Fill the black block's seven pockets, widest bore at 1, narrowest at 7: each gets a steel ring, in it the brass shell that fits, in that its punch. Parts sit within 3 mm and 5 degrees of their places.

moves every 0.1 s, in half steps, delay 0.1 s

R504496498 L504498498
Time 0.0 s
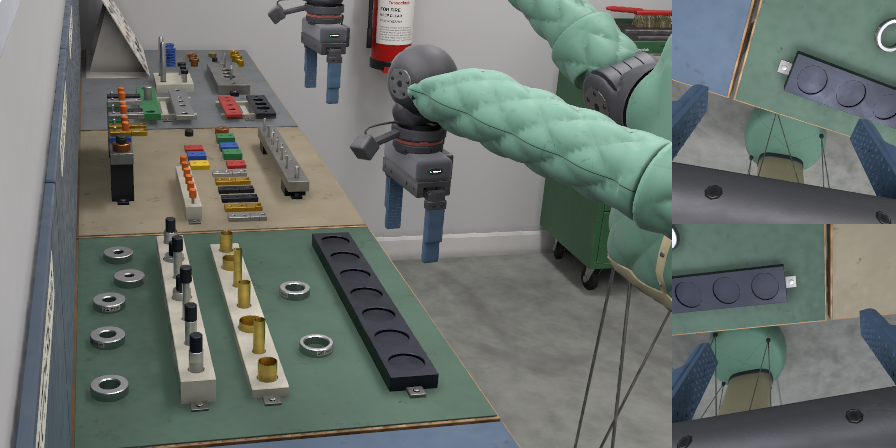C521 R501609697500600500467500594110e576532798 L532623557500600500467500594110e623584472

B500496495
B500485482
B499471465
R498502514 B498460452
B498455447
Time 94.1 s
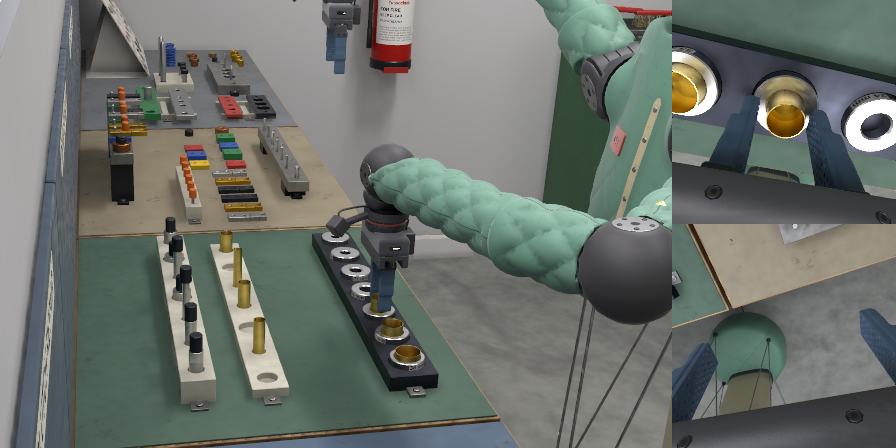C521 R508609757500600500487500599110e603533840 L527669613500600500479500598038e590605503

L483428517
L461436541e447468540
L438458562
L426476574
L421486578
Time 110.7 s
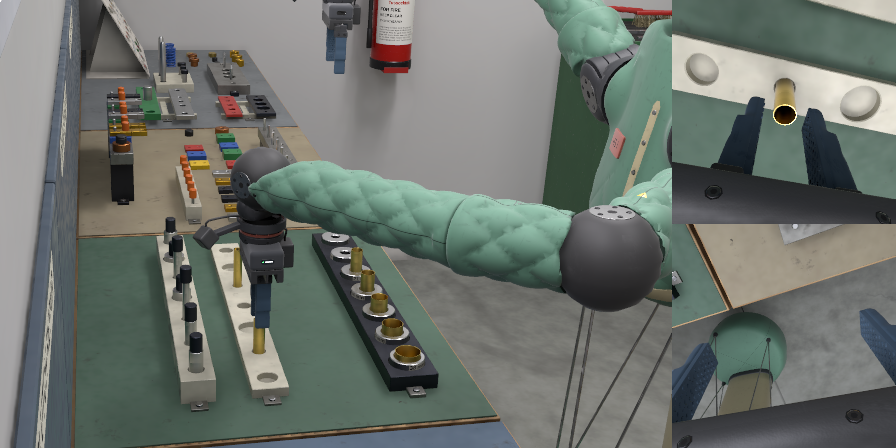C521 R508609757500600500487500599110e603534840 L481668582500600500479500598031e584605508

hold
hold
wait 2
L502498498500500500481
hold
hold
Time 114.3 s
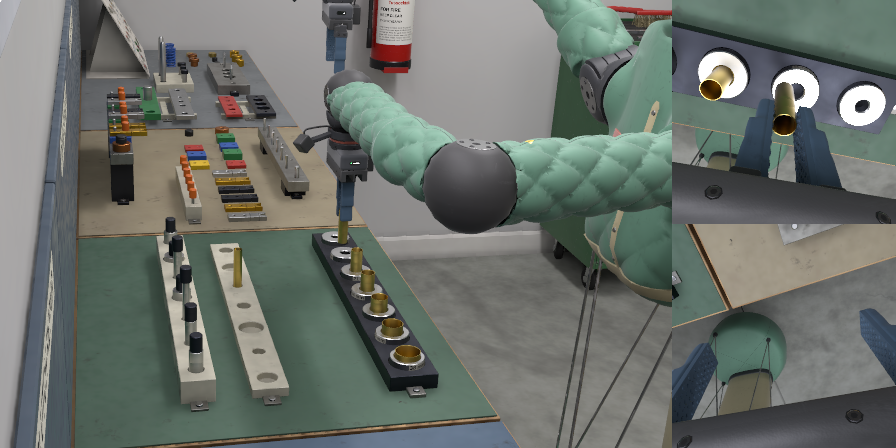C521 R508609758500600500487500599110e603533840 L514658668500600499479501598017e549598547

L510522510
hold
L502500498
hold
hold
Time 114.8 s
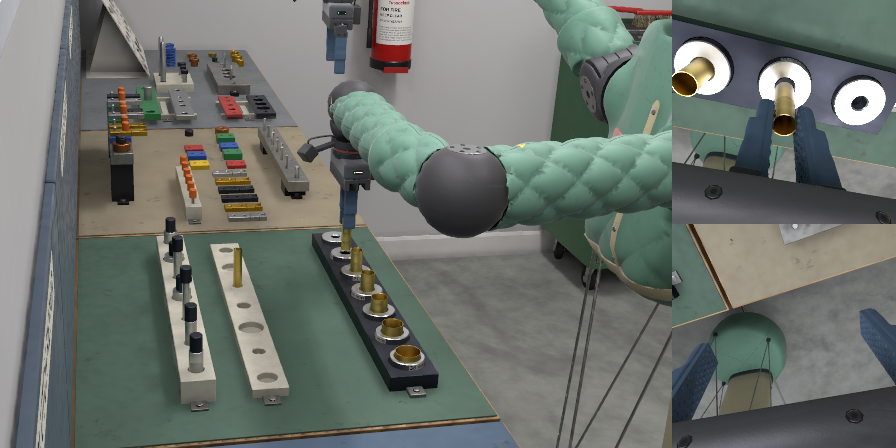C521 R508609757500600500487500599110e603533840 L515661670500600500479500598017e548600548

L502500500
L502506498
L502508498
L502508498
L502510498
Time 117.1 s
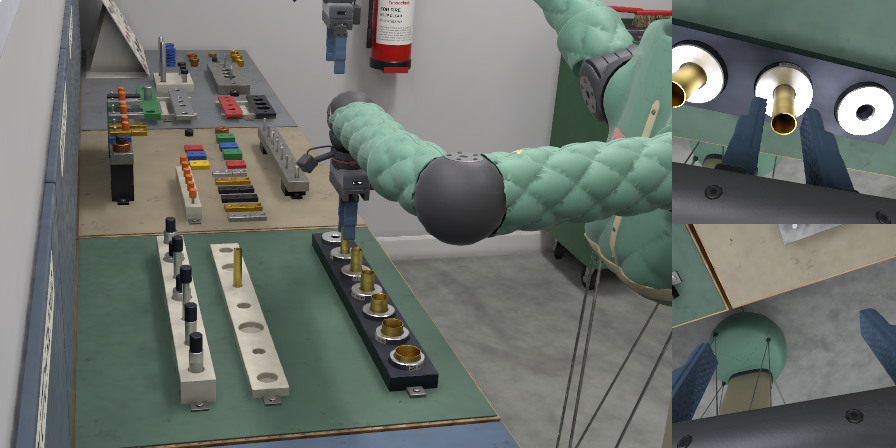C521 R508609758500600500487500599110e603533840 L515664670500600500479500598028e548601548

L479436483
L455444467
L432464452e508490486
L416482443e508494486
L412488441
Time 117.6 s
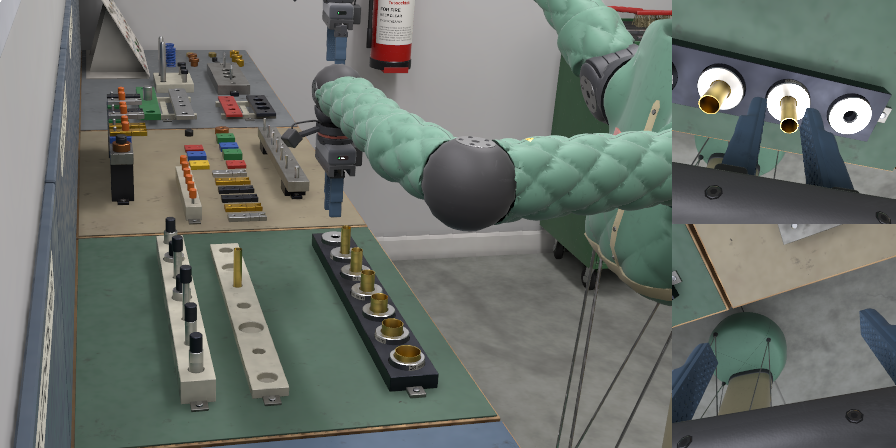C521 R508609758500600500487500599110e603533840 L506653664500600500479500598028e550596545

L412494439
L414496441
L412500439
L414506441
L426520448
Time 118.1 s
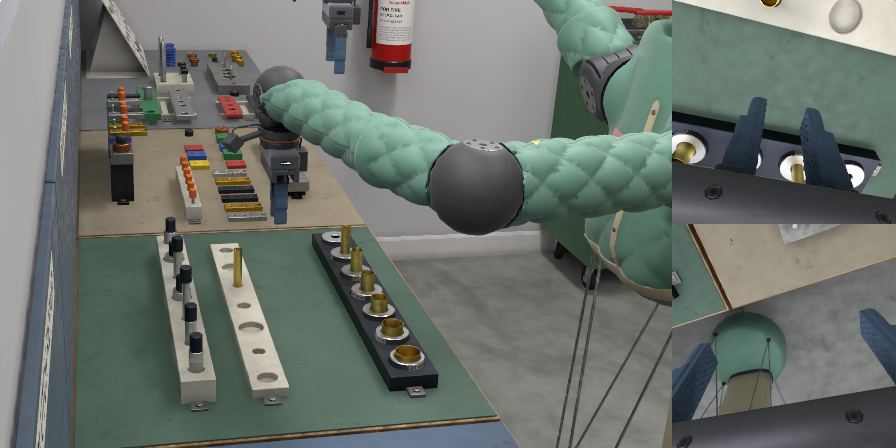C521 R508609758500600500487500599110e603534840 L480652647501600500479500598028e552597543

L441534458
L463550473
L484554487
L498542496
L502522500
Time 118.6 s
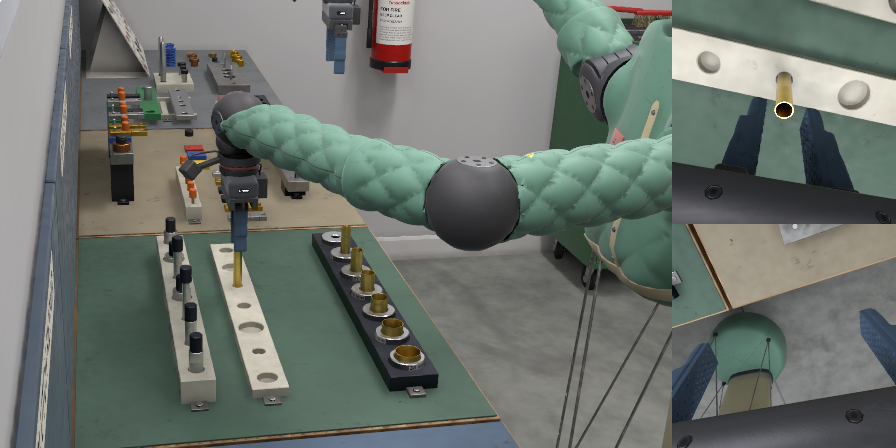C521 R508609757500600500487500599110e603534840 L469664640501600500479500598028e551604543

L502506500
hold
hold
L502496498500500500482
hold
hold
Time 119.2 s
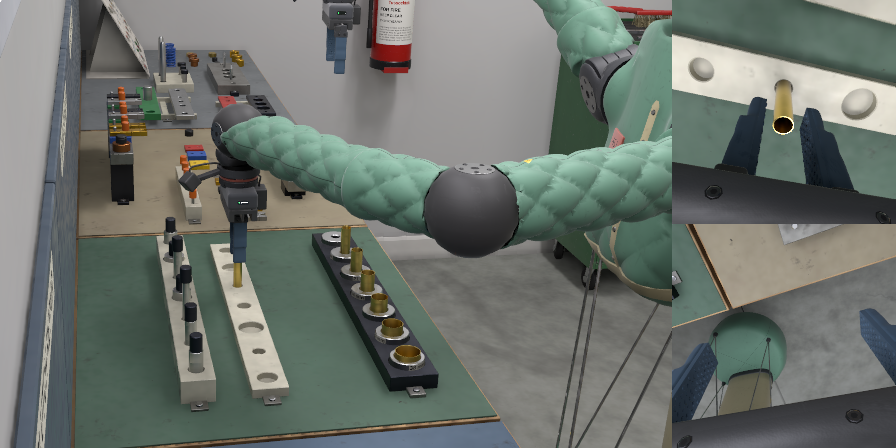C521 R508609758500600500487500599110e603534840 L469666640500600500479500598020e551604543

hold
hold
L502498498500500502495
Le494502510
L502496498
L502492498
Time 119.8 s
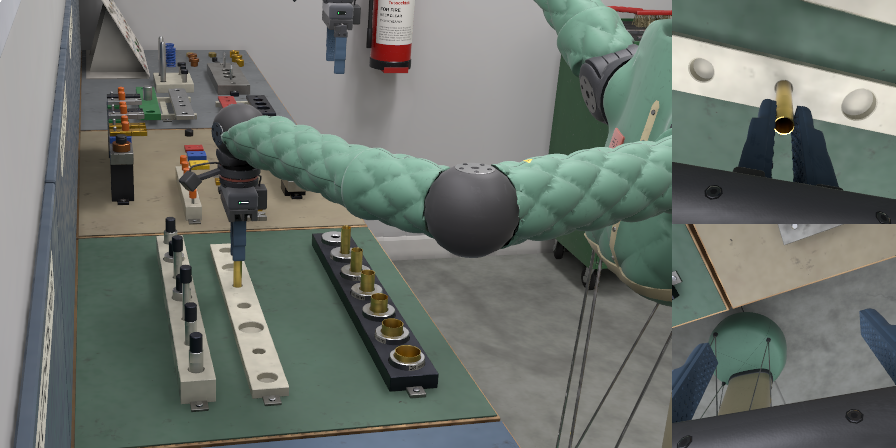C521 R508609758500600500487500599110e603533840 L469665640500600500479500598014e551604543

L504482500
L506468502
L516450513
L527440527
L546446550
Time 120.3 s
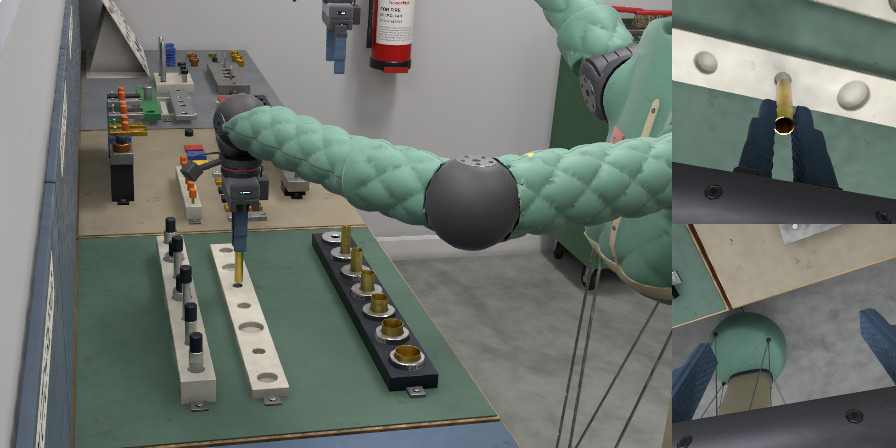C521 R508609757500600500487500599110e603533840 L471658642500600500479500598014e551599544

L562462568
L570474576e483488531
L571480580502500498500e481490535
L573486580
L572486578
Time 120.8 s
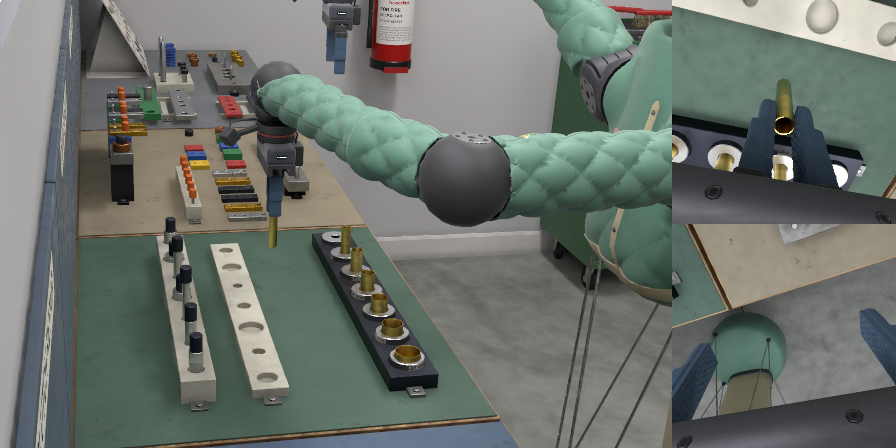C521 R508609758500600500487500599110e603534840 L486651660500600500479500598014e547595550

L573492580
L572494578
L572500578
L568508574
L554524560
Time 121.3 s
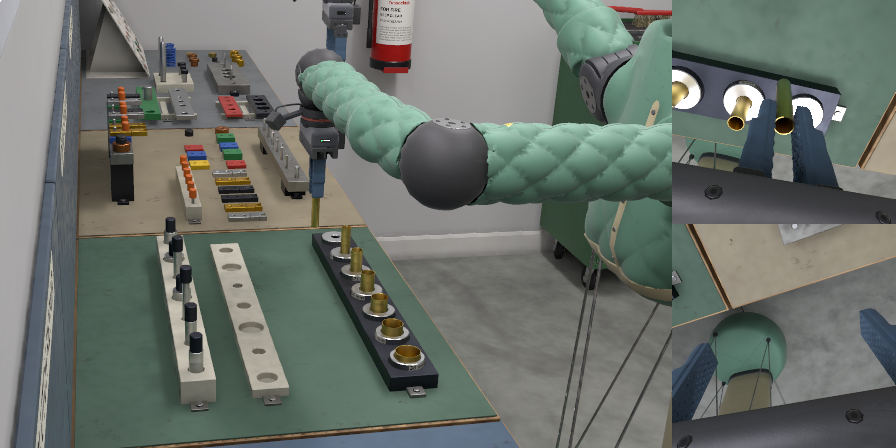C521 R508609758500600500487500599110e603533840 L504650681500600500479500598014e542595562

L537536537
L519532517
L508518504
L504506500
hold
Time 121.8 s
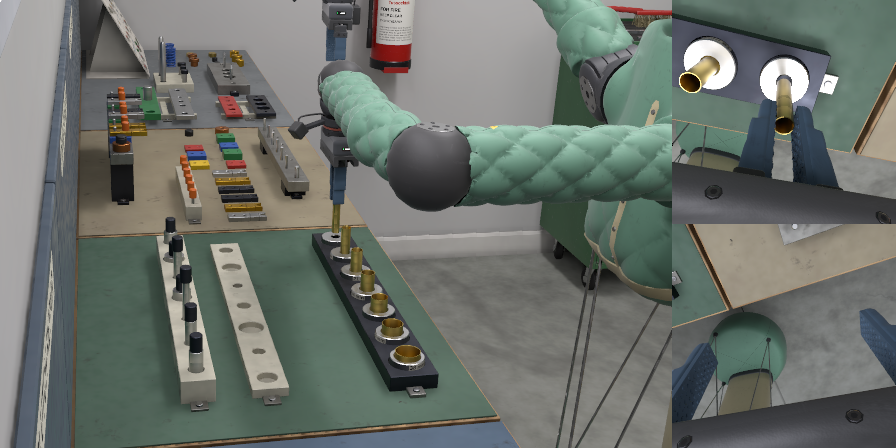C521 R508609757500600500487500599110e603533840 L511657688500600500479500598014e540598565

hold
hold
L500500498
L500506496
L502508496e498502506
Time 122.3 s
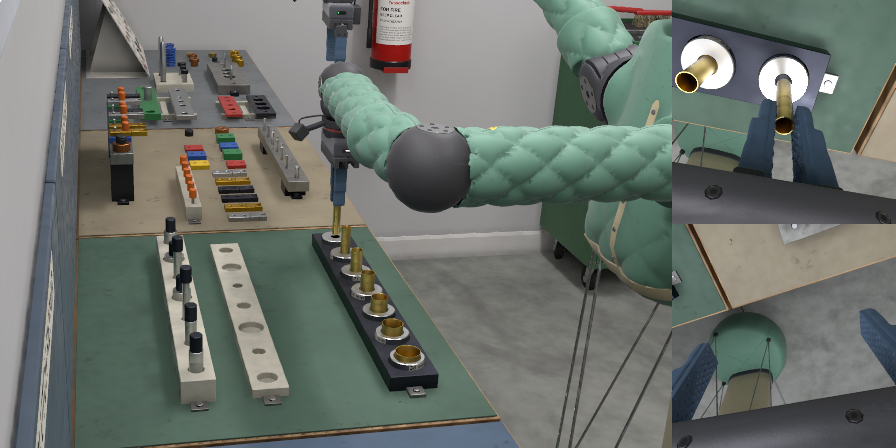C521 R508609758500600500487500599110e603533840 L511658689500600500479500598014e540599566

L504508498e498504506
L502510500
L502514500
L502510498
L502506498
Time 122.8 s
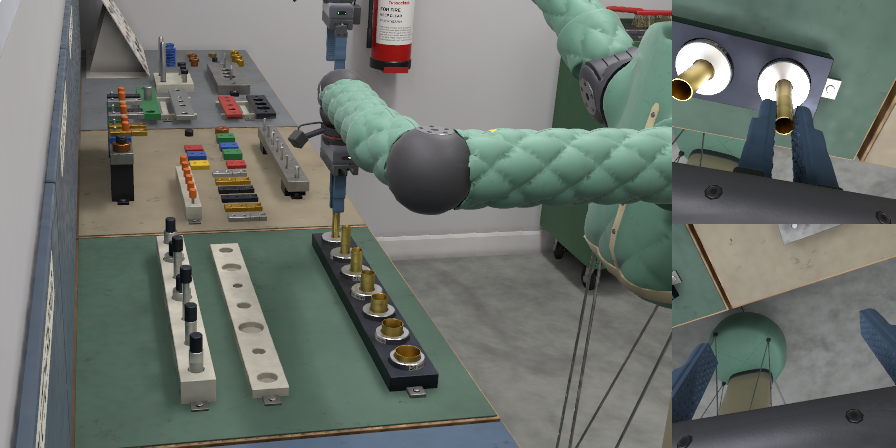C521 R508609758500600500487500599110e603534840 L511661689500600500479500598014e540600566

hold
hold
L504498498500500500517
hold
hold
